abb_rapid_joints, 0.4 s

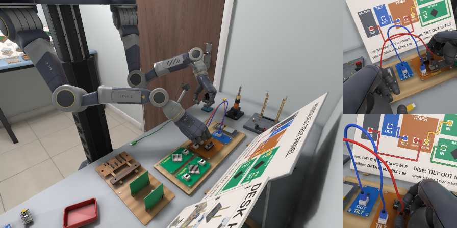R joints -11 46 -45 51 8 -42 71, 635 132 43, 12 48 -87, 99 -12 7, 0, tips 17 36 106, 19 54 108, 6 45 63, -10 43 56, -22 42 51. L joints -16 33 54 91 12 -91 -28, 535 254 94, 0 -39 -92, -100 1 0, 10, tips 18 -29 107, 18 -65 108, 6 -43 74, -10 -41 66, -21 -39 60. Torso joints 604. Base. Camera 913 -362 491, -57 63 -53, 74 68 1
T_ROB_R: MoveAbsJ [-10.9,46.1,-45.0,50.8,7.9,-42.0,70.8], vmax, fine, tool0;
T_ROB_R: g_MoveTo 0.0;
T_ROB_R: Set_thumb [17.3,35.8,106.5];
T_ROB_R: Set_index [19.0,54.2,108.3];
T_ROB_R: Set_middle [6.4,45.2,62.6];
T_ROB_R: Set_ring [-9.9,43.1,55.8];
T_ROB_R: Set_little [-21.8,41.6,50.6];
T_ROB_L: MoveAbsJ [-16.3,32.7,54.5,90.8,12.3,-91.4,-28.4], vmax, fine, tool0;
T_ROB_L: g_MoveTo 10.3;
T_ROB_L: Set_thumb [17.8,-28.9,106.5];
T_ROB_L: Set_index [17.7,-65.1,107.7];
T_ROB_L: Set_middle [5.9,-43.2,74.0];
T_ROB_L: Set_ring [-9.6,-40.5,65.7];
T_ROB_L: Set_little [-21.0,-38.8,59.7];
Set_torso [603.5];
Set_base [0.0,0.0,0.0];

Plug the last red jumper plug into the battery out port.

T_ROB_R: MoveAbsJ [-11.1,46.9,-46.0,48.2,10.2,-40.4,66.5], vmax, fine, tool0;
T_ROB_R: g_MoveTo 0.4;
T_ROB_R: Set_thumb [19.0,54.7,94.4];
T_ROB_R: Set_index [23.1,35.3,94.0];
T_ROB_R: Set_middle [6.4,44.5,63.1];
T_ROB_R: Set_ring [-10.0,43.3,55.7];
T_ROB_R: Set_little [-21.5,41.6,50.5];
T_ROB_L: MoveAbsJ [-16.2,32.8,54.4,90.5,12.2,-91.3,-28.4], vmax, fine, tool0;
T_ROB_L: Set_thumb [17.7,-28.5,106.4];
T_ROB_L: Set_index [17.7,-64.7,107.6];
T_ROB_L: Set_middle [5.9,-43.5,74.0];
T_ROB_L: Set_ring [-9.6,-40.5,65.4];
T_ROB_L: Set_little [-20.8,-38.7,59.8];
